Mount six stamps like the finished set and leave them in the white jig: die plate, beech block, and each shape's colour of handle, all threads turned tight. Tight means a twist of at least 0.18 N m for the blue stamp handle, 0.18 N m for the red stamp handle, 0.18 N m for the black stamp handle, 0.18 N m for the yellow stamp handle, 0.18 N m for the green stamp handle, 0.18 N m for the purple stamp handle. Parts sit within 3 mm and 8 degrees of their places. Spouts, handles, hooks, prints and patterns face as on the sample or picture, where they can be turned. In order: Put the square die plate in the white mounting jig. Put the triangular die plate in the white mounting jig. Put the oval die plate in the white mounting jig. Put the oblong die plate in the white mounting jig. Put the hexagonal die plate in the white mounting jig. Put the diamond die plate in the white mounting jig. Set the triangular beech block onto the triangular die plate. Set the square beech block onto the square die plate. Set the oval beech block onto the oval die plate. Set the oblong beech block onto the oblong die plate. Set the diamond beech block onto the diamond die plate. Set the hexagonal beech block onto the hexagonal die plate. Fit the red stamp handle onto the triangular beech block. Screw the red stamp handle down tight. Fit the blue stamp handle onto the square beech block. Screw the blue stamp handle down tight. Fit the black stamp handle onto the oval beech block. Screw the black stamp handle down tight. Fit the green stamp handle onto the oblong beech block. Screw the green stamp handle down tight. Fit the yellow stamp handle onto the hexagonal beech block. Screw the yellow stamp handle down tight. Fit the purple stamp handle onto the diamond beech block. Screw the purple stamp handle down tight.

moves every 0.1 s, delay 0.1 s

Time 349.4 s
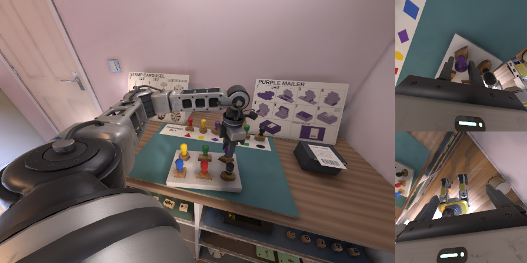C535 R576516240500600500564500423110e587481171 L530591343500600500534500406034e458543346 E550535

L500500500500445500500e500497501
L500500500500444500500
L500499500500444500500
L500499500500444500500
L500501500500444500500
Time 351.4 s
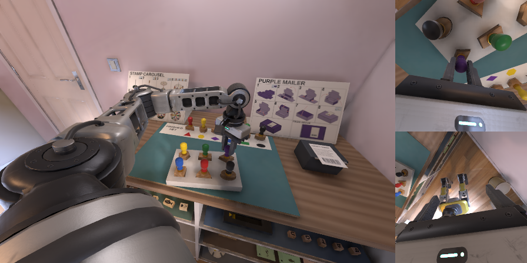C535 R576514240500600500564500423110e586481172 L529590343500600500440500580025e458542346 E550535

L500500500500545500500
L500500500500555500500
L500500500500557500500
L500500500500557500500e500497500
L500500500500557500500
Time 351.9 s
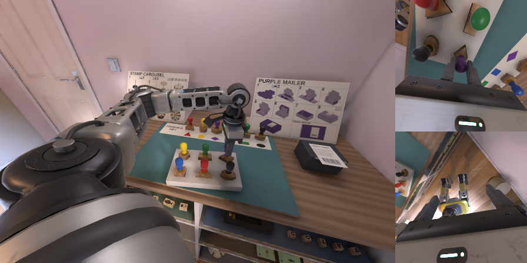C535 R576514240500600500564500423110e586481172 L529590343500600500521500598025e458542346 E550535

L500500500500558500500
L500500500500558500500
L500500500500558500500
L500500500500557500500
L500500500500558500500
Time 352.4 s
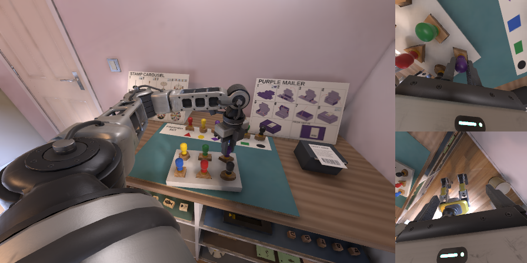C535 R576515240500600500564500423110e586481171 L529590343500600500595500531025e458542346 E550535

L500500500500557500500e500497500
L500500500500548500500
L500500499500537501500
L500500499500528501500
L500500500500521500500
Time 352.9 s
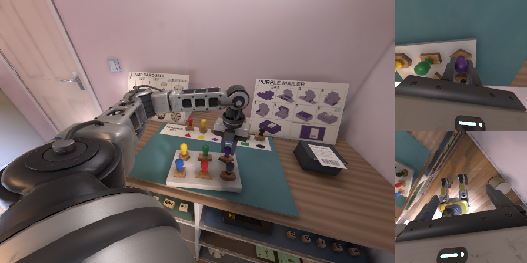C535 R576515240500600500564500423110e587481171 L530591343500600500587500451026e458542346 E550535

L500500500500512500500
L500500500500505500500
hold
hold
L500500500500501500513
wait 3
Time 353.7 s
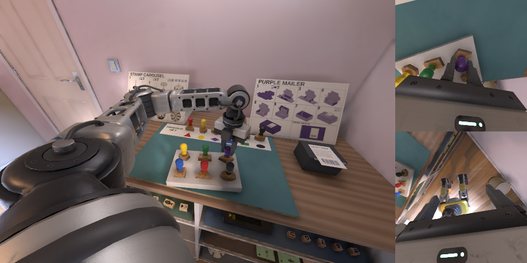C535 R576515240500600500564500423110e587481171 L529591343500600500580500440025e458542346 E550535

hold
hold
hold
hold
L500493500
L500485501
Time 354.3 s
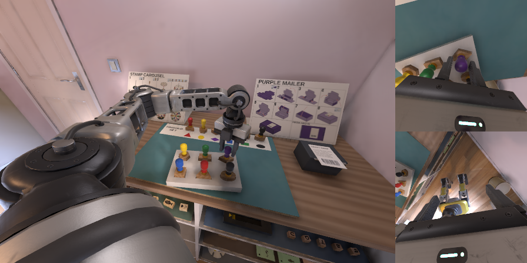C535 R576515240500600500564500423110e587481171 L529591343500600500579500439038e458542346 E550535

L501473502
L501465506500500500540
L502465519500500500540
L503472529500500500540
L503482527500500500516
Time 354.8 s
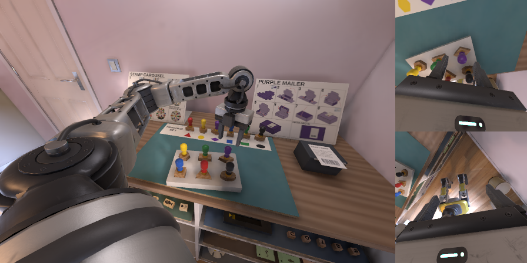C535 R576515240500600500564500423110e587481171 L530575349500600500579500439083e460537347 E550535

L501491519
L501496510
hold
hold
hold
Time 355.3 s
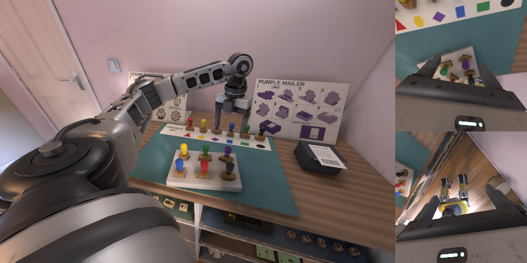C535 R576515240500600500564500423110e587481171 L531571355500600500579500439090e462536347 E550535

hold
hold
hold
hold
hold
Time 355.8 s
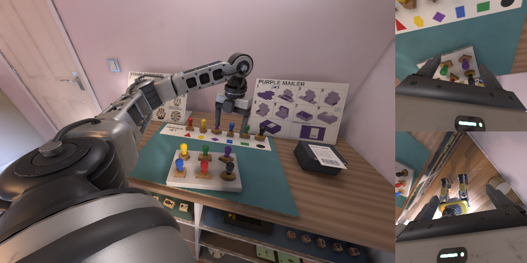C535 R576515240500600500564500423110e587481171 L531571355500600500579500439090e462536347 E550535

hold
hold
hold
hold
hold
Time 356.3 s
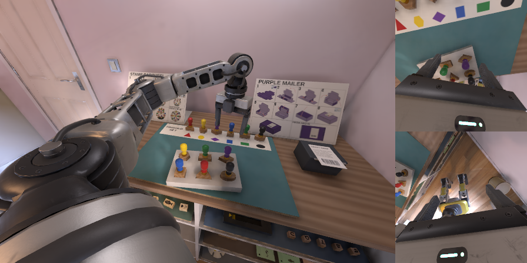C535 R576515240500600500564500423110e587481171 L531571355500600500579500439090e462536347 E550535

done
